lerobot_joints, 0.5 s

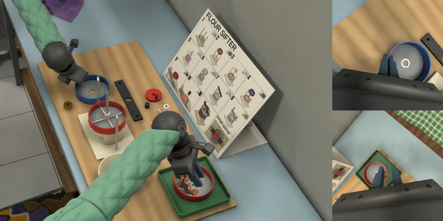R joints 103 24 -103 86 -105 75 76, 958 -34 158, 46 -9 -88, -19 -98 0, 20. L joints 110 76 -121 135 60 -92 -60, 574 446 35, 24 40 -88, 86 -52 0, 3. Torso joints 562. Base. Camera 779 -906 1369, 5 68 -73, 100 0 7
{"right_j1.pos": 103.2, "right_j2.pos": 23.8, "right_j3.pos": -103.4, "right_j4.pos": 85.5, "right_j5.pos": -105.2, "right_j6.pos": 74.6, "right_j7.pos": 76.0, "right_grip.pos": 18, "left_j1.pos": 110.0, "left_j2.pos": 75.7, "left_j3.pos": -121.3, "left_j4.pos": 135.5, "left_j5.pos": 60.1, "left_j6.pos": -91.9, "left_j7.pos": -59.9, "left_grip.pos": 2, "t1.pos": 562.3, "forward.pos": 0.0, "left.pos": 0.0, "turn_left.pos": 0.0}

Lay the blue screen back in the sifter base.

{"right_j1.pos": 103.3, "right_j2.pos": 23.9, "right_j3.pos": -103.4, "right_j4.pos": 85.6, "right_j5.pos": -105.2, "right_j6.pos": 74.6, "right_j7.pos": 76.1, "right_grip.pos": 18, "left_j1.pos": 111.8, "left_j2.pos": 76.3, "left_j3.pos": -119.2, "left_j4.pos": 136.0, "left_j5.pos": 62.8, "left_j6.pos": -94.1, "left_j7.pos": -61.2, "left_grip.pos": 0, "t1.pos": 562.3, "forward.pos": 0.0, "left.pos": 0.0, "turn_left.pos": 0.0}
